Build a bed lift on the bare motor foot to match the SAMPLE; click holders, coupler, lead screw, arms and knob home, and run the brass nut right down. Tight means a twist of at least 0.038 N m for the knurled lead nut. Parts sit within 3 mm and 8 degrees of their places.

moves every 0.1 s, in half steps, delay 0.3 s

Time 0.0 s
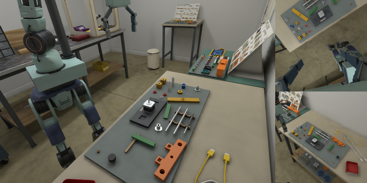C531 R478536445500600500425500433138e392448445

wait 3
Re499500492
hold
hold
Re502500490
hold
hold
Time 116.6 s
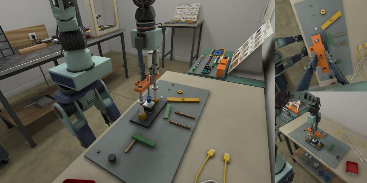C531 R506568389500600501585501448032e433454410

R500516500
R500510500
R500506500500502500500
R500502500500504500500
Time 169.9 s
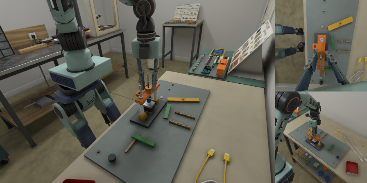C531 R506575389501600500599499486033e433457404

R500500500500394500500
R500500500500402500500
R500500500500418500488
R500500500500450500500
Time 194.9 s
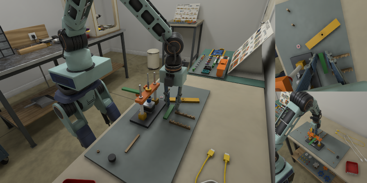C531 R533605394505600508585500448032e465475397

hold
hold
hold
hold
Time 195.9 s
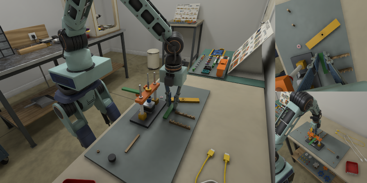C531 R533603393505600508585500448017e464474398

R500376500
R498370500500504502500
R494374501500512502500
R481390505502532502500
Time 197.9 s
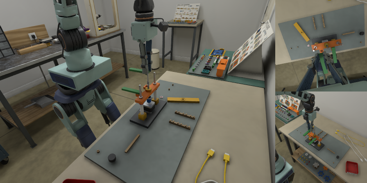C531 R505566399500600501449501414017e436450427

R500506500
hold
hold
R500504498498498500500
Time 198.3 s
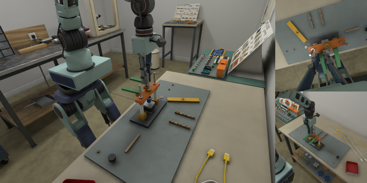C531 R504574399500600501448501415017e439451424

R498508498
R498510500500498498500
R500510500
R500510500500500500500
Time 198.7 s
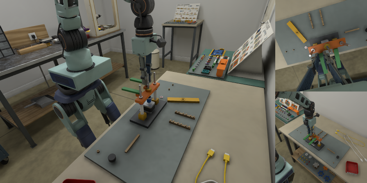C531 R505575399501600500448500414017e439451425

R500512500
R500512500
R500510500
R500510500
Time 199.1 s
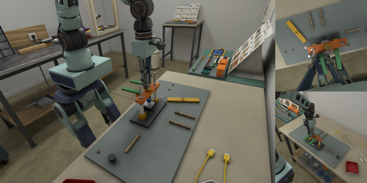C531 R504577399501600500449500414017e440452423

hold
hold
R500502500500500500500
R500498500
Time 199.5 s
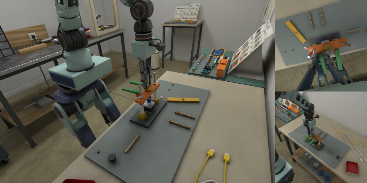C531 R504578399502600499449500414017e440452423

R500498500
hold
hold
hold
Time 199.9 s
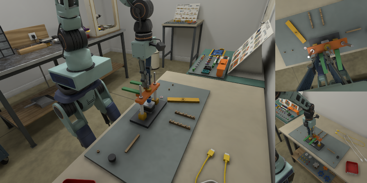C531 R504578399502600499449500414017e440451424

R500498500
hold
hold
hold
R500500500500500500514
R500500500500500500508
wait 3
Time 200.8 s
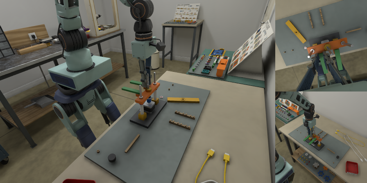C531 R504578399501600500449501414017e440451423

hold
hold
hold
R500496500
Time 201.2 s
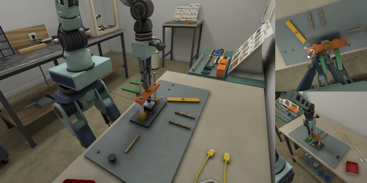C531 R504578399501600500449500414020e440451423

R500478500
R500456500
R498432500
R500416500500498500517
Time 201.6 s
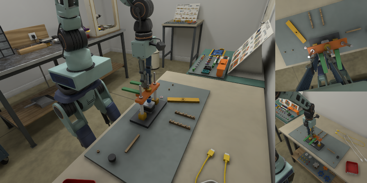C531 R504577399501600500449500414025e440451424

R514412504500496500500
R533422507500492502500
R561464512500484502500
R583512515502478502500
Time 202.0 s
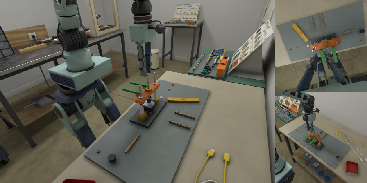C531 R505559399502600499450501413038e432448431

R591540516502476502500e572532442
R591548516500476500500e575538445
R587554516500478498500
R585558515500478498500
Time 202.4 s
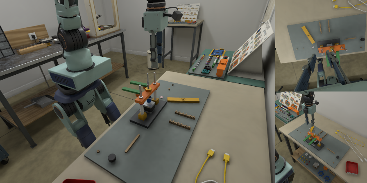C531 R519556401501600500461500408042e438450427

R575566514500480498500
R565576512500484498500
R551586510500488498500
R537592508498490498500
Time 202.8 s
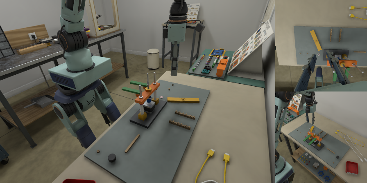C531 R537568405500600500477500403042e456460416

R524590504498494498500
R512584502
R504566501500498498500
R500546500
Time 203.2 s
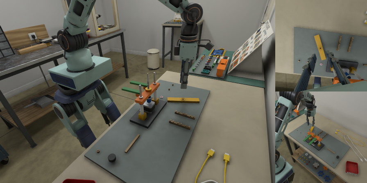C531 R547587407500600500485500401042e470471411

R500524500
hold
hold
hold
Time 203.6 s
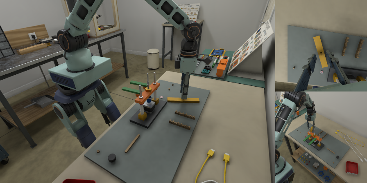C531 R548600407500600501486501401042e477478409

R500516500
R500532500
R500534500
R502522500
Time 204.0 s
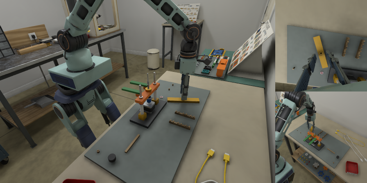C531 R548600407501600500486500401042e477478409

R500512500
hold
hold
R500498500500500498460
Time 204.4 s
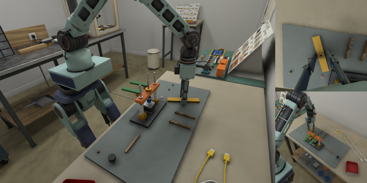C531 R548607407500600501486501401042e479481409

R500500500500500498460
R500500500500500500460
hold
hold
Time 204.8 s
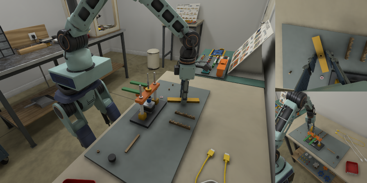C531 R548607407501600501486501401037e479481409

hold
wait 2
R500478500
R500454500
R500428500
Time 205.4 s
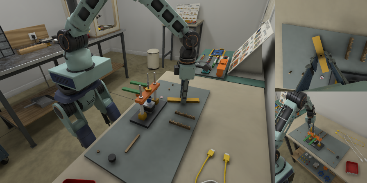C531 R548607407501600501486501401028e479481409

R500412500
R498398500
R496386499500498502500e456460509
R487382494500488502500
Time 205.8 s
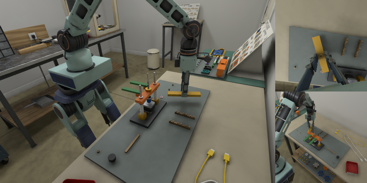C531 R548595407501600500486501401028e476476410

R472384487500478500500
R450400480502462500500
R432418471500448502500
R420444465500440502500
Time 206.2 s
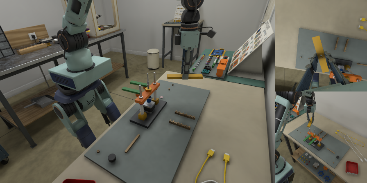C531 R546570406501600500492500400028e466467413

R418462465500436502500
R418470465502436502500
R420472465502438502500
R420472465500438502500
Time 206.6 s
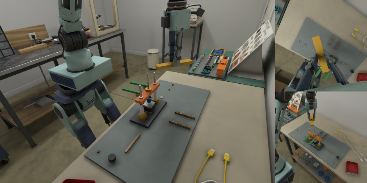C531 R531554400502600500532499405028e450457415

R424478468500442502500
R439502474500452502500
R456528481500466502500
R478538488500480502500
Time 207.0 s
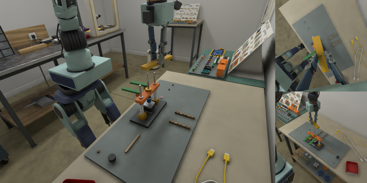C531 R514548392502600500572499430028e436451421

R490532496500492500500
R498518500
R500506500
hold
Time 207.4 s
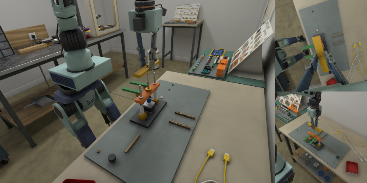C531 R506553389501600501585500447028e431450423

hold
R500504500
R500508500
R500510500
R502508500
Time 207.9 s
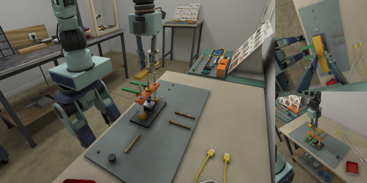C531 R506555389501600501585499448028e431450422

R502510500
R500510500
hold
hold
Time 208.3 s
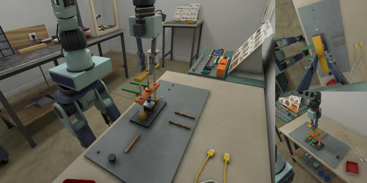C531 R506557389501600501585499448028e432451421

hold
R500508500
R500516500
R500516500
R500512500
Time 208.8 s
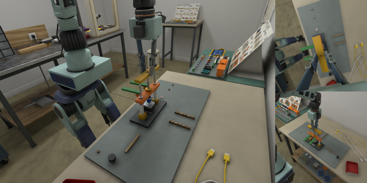C531 R506558389501600501585499448028e432451421

R500510500
R500508500
R500508500
R500508500
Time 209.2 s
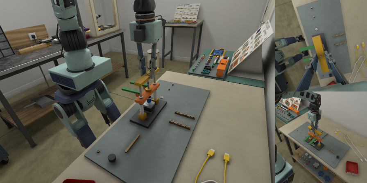C531 R506561389501600501585499448028e433451420

hold
hold
hold
R500504500
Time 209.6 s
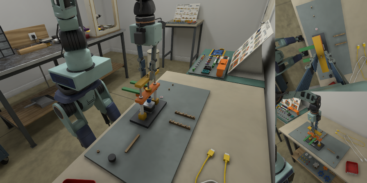C531 R506563389501600501585499448028e433452419

R500508500
hold
hold
hold
hold
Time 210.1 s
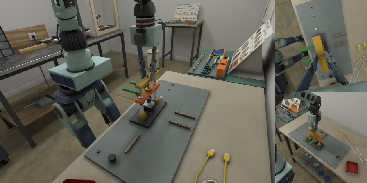C531 R506564389501600501585499448028e434452418

R500502500500498500514
R500502500500498500507
hold
hold
R500488500500502500495
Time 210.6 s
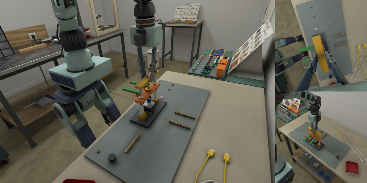C531 R506564389501600501586499448035e434452418

R501466504
R511458520500510500500
R526466542498522500500
R537476558500532502500
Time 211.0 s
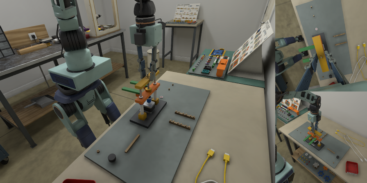C531 R506561389501600501585499447030e433451420

R542478565500536502500
R544482568500536500500
R542492569500536500500
R537518560502534500500
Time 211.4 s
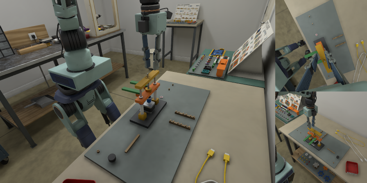C531 R512555399501600500574499433030e434450423

R532554554502530500500
R524584538500522498500e543520468
R513600520e544524464
R505602505500504498500
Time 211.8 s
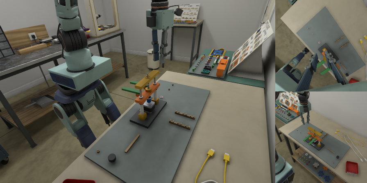C531 R520557413500600500554500416030e439451424

R502604500
R500600500
R498598500
R498582498
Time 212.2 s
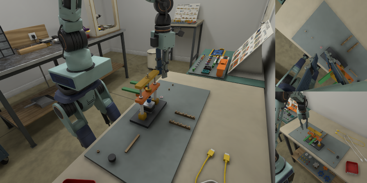C531 R523579417500600500547500412030e450457417

R498560498
R500536500
R500516502
hold
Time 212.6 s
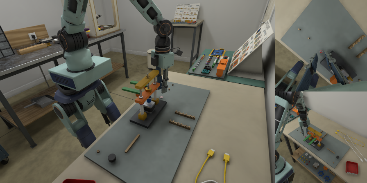C531 R523598417500600500547500412030e461464411

hold
R500498498
hold
R500502500
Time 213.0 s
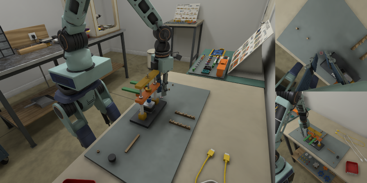C531 R523602417501600500547500412030e463466411

R500516500
R502528500
R502528500
R500522500
hold
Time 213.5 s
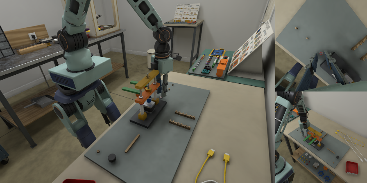C531 R523604417501600500547500412030e464467410

R500504500
hold
R500500500502500500481
hold
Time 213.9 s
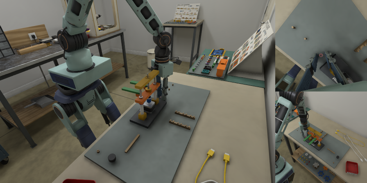C531 R523608417501600500547500412030e467469410

R500500500500500500500
hold
hold
hold
R500500500500500500495
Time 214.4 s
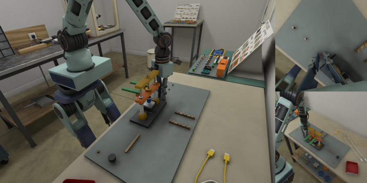C531 R523608417501600501547500412015e467470409

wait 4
R500476498
R500448498
R500422500
R500406502
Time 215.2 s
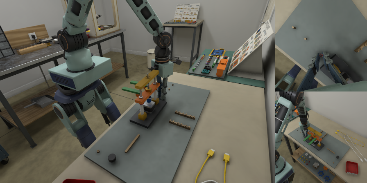C531 R523607417500600500547500412015e467469409

R500396502
R498394500
R498392498
R497394495500496502500
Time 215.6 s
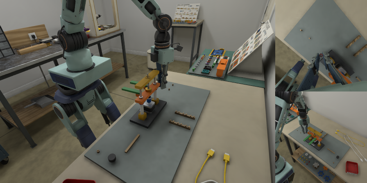C531 R523589417501600500547499412015e458462413

R489398482500488502500
R479406464502480502500
R468434446502472500500
R461462435500466500500
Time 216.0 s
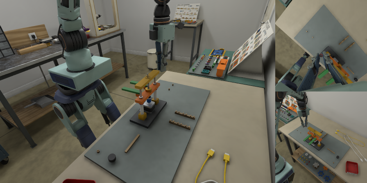C531 R522562415501600500551499414015e442453422

R456484430500462502500
R456496430500464502500
R460502435500466502500
R465504442498470500500e484500487
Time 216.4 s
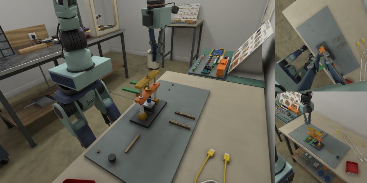C531 R515552404502600500568499427015e435450425

R478514462498480500500e490502484
R487522480500488502500e500502486
R495516491
hold
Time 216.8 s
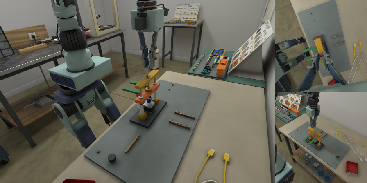C531 R507553390501600500583499445015e431450423

hold
hold
R502504502
R500508502
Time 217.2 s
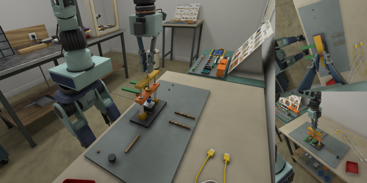C531 R506556388500600500585500448015e432451421

R500510500
R500508498498500498500
R500510498
R500510500
